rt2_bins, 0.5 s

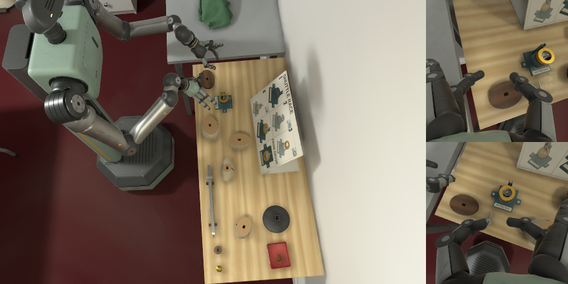R 548 34 156, 56 25 -79, 42 -91 1, 31, tips 0 -26 129, 23 103 129, 0 23 131, -23 100 132. L 609 215 127, 63 -21 -75, -30 -95 2, 46, tips 0 33 145, 23 -100 132, 0 -31 147, -23 -100 132. Base. Camera 615 -769 1548, -2 35 -94, 100 -4 -4

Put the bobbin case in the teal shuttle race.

0 114 147 56 126 135 126 192 128 128 128 128 128 128 128 128 128 128 128 128 125 147 128 128 128 128 162 128 128 128 128 128 128 128 128 128 128 128 128 128 128 128
